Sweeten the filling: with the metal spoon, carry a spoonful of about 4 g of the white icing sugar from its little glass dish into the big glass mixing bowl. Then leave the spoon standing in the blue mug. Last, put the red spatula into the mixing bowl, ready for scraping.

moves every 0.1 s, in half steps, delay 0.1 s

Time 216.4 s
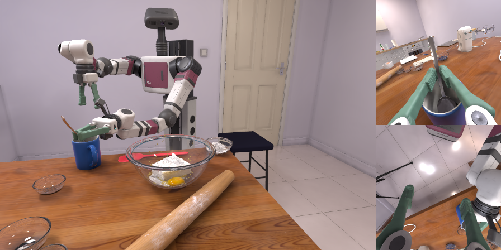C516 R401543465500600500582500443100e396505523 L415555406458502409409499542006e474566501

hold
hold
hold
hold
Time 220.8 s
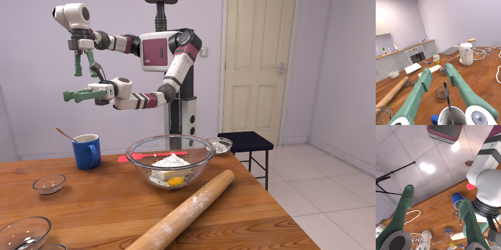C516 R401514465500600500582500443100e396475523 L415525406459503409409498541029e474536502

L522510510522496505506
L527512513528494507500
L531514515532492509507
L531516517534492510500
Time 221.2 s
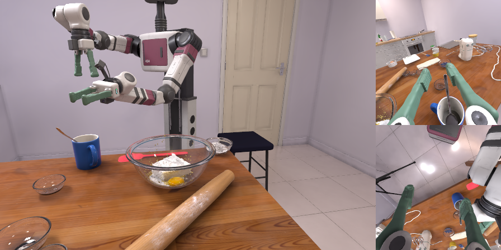C516 R401513465500600500582500443100e396475523 L420527408460516410408488538035e473537505

L531516517534492510500
L532514516535494508500
L532514516535494508505
L531514515534492510500
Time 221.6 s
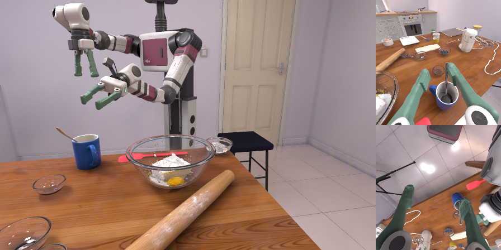C516 R401513465500600500582500443100e396475523 L427530412463536414408473528038e474538505

L531516515531490510503
L530514517530488512500
L530516517530486512500
L528516516527484513500
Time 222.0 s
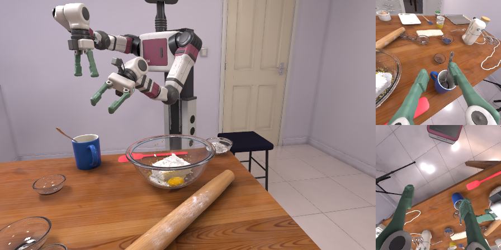C516 R401513465500600500582500443100e396475523 L434534416465553423409460514045e477538502

L528516516526482515503
L528516516525480516500
L528516516525480516500
L526518515526482515500
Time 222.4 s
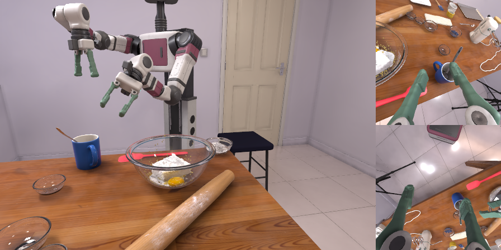C516 R401513465500600500582500443100e396475523 L440537419468564430414449492048e481538501

L526516515526482515503
L528516516525480516500
L528516516524482515500
L525516516524482514500
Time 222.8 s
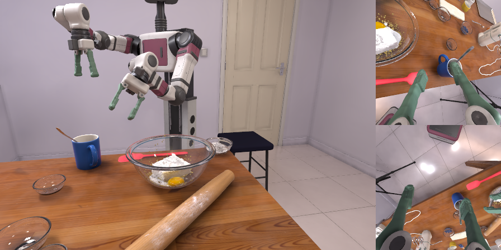C516 R401513465500600500582500443100e396475523 L446541422469573439424442469051e486538498

L525516516526480515503
L526516515525482516500
L528516516525482516500
L527516517526480515500
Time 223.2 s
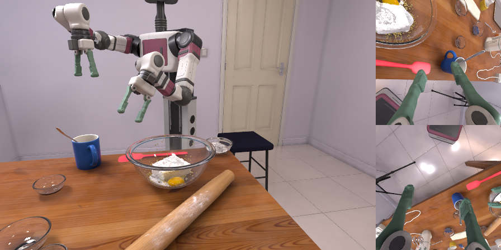C516 R401513465500600500582500443100e396475523 L452545426468580449437442448054e494538496

L525516516524480514500
L524518514524478511500
L525518512523476508500
L525518512524476506500
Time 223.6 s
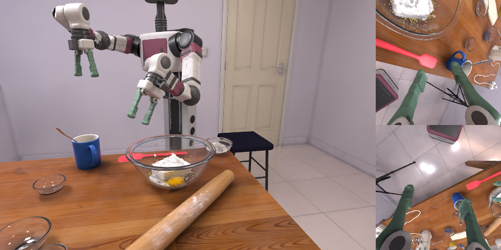C516 R401513465500600500582500443100e396475523 L458549429467585460453448429054e503537494

L525518512524474506500
L524518514522474505500
L524518514522476505500
L525518512525476505500
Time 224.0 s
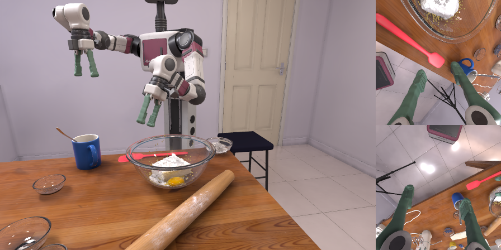C516 R401513465500600500582500443100e396475523 L463553432470590469471460413054e509536493

L525520512525474505500
L525518512522474505500
L524518514522474505500
L524518514524474506500
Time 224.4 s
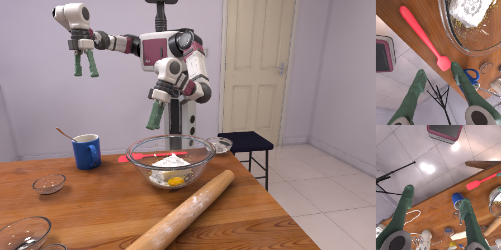C516 R401513465500600500582500443100e396475523 L469557435471594480491476403054e516534491

L524518514522476505500
L522516510520478504500
L518512508518480505500
L512508507512486502500
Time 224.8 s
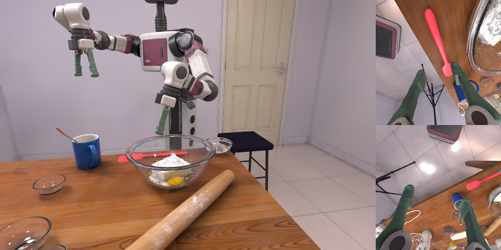C516 R401513465500600500582500443100e396475523 L474561437470595490511493401054e522532491

L509506505506492501500
hold
L502500501502500501500
hold
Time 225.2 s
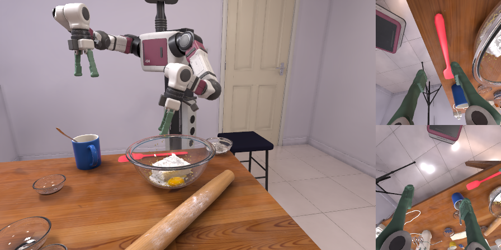C516 R401513465500600500582500443100e396475523 L476563438469595494518500402054e525530491

hold
hold
hold
hold
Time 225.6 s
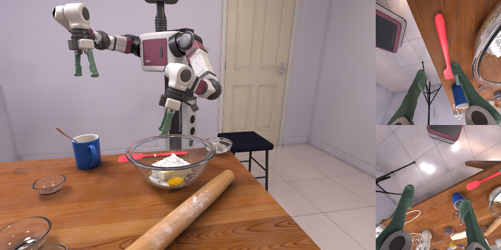C516 R401513465500600500582500443100e396475523 L476563438469595495518500402054e525530491

hold
hold
hold
hold
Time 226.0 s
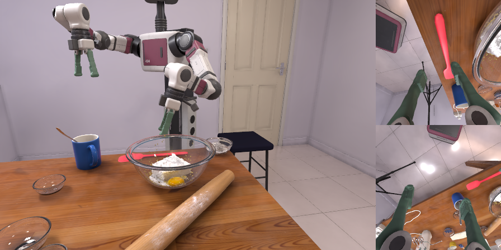C516 R401513465500600500582500443100e396475523 L476563438469595495518500402054e525530491

hold
hold
L498506499
L495516497
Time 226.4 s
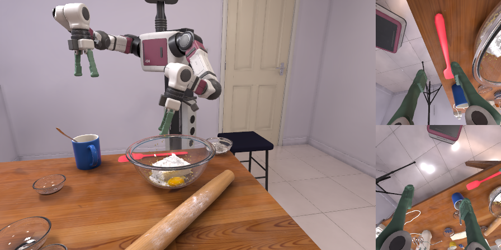C516 R401513465500600500582500443100e396475523 L476563438469595495518500402054e525530491

L492528493
L490540490
L489546487
L489548487
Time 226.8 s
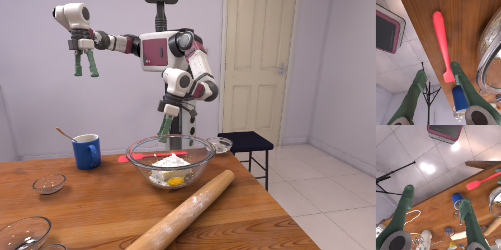C516 R401513465500600500582500443100e396475523 L475569437469595495518501402054e521533492

L487542490
L490534494
L493526496
L495518497
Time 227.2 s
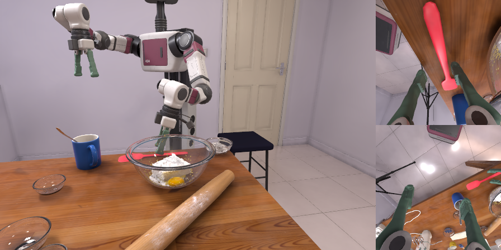C516 R401513465500600500582500443100e396475523 L472578435469595495518501402054e515535493

L497512498
L497508501
L497504501
hold
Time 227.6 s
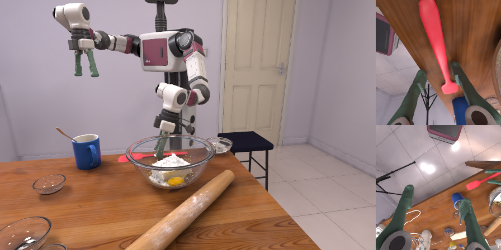C516 R401513465500600500582500443100e396475523 L472581434469595494518500402054e513536494

hold
L498504499500500500490
L498504499500500500490
L498504499500500500490
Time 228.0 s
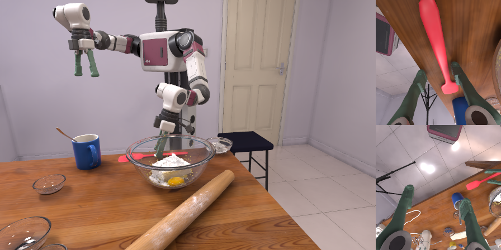C516 R401513465500600500582500443100e396475523 L472581434469595494518500402054e513536494

hold
L498504499500500500465
L500504500
hold
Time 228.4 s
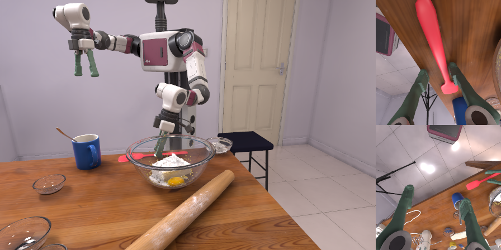C516 R401513465500600500582500443100e396475523 L472581434469595495518500402044e513536494

hold
hold
hold
hold
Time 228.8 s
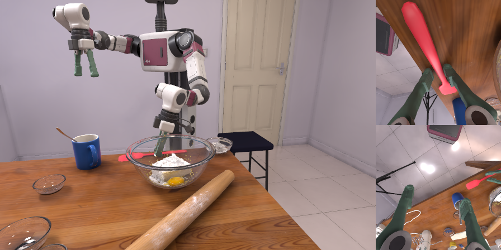C516 R401513465500600500582500443100e396475523 L471581434469595495518500402019e513536494

hold
L500502500500500500496
hold
hold
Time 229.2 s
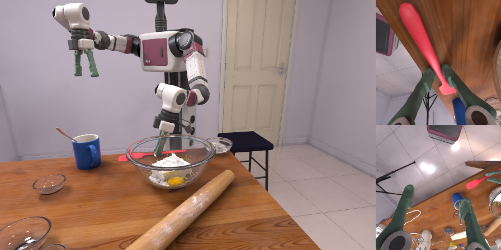C516 R401513465500600500582500443100e396475523 L471581434469595494518500402018e513536494

hold
hold
hold
hold
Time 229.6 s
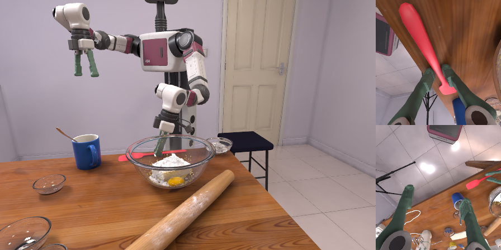C516 R401513465500600500582500443100e396475523 L471581434469595494518500402018e513536494

hold
hold
hold
hold
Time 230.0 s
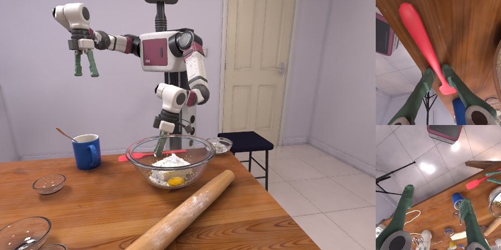C516 R401513465500600500582500443100e396475523 L471581434469595494518500402018e513536494

hold
hold
hold
hold
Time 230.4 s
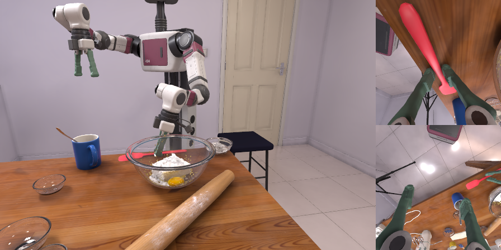C516 R401513465500600500582500443100e396475523 L471581434469595494518500402018e513536494

L500494500
L502484501
L500466500500498500500
L499448502500496500500
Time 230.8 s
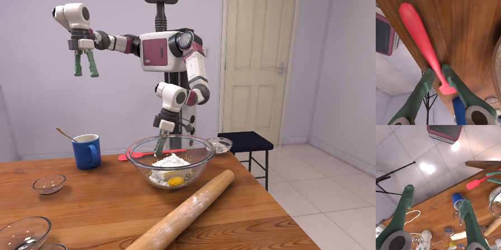C516 R401513465500600500582500443100e396475523 L472580434469595494518500402018e513536493

L498430499500496500500
L503418495498492499500
L511418488497488498500
L520426481496486500500
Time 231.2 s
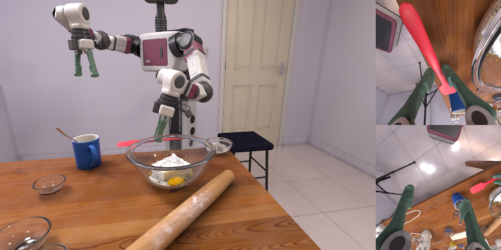C516 R401513465500600500582500443100e396475523 L472565434470595492522499403018e517532490

L537444470496482500500
L554462461495478497500
L569480454495476497500
L578492447492474498500
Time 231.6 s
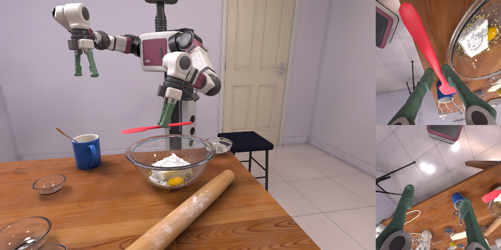C516 R401513465500600500582500443100e396475523 L480552427473595484535495407018e525524484

L579498443492474498500
L577502444493476496500
L564506451496478491500
L546506459501482487500
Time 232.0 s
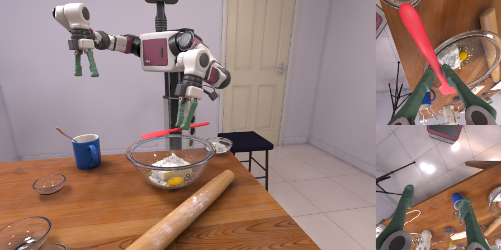C516 R401513465500600500582500443100e396475523 L497552415479595476553490415018e534516483

L523508471504490484500
L507508483506496485500
L498506492507498488500
L495504497505500491500
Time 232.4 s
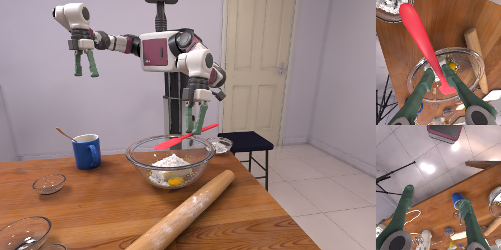C516 R401513465500600500582500443100e396475523 L504553408491597477559487420018e527516479

L496502500503500495500
hold
hold
hold
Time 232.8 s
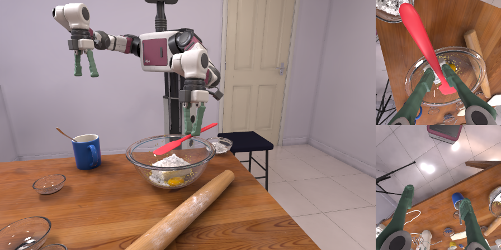C516 R401513465500600500582500443100e396475523 L503554408495598480559486420018e522516477

hold
hold
hold
hold
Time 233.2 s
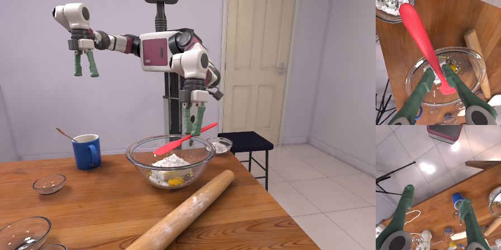C516 R401513465500600500582500443100e396475523 L503554408495598480559487420018e522516477

hold
hold
hold
hold
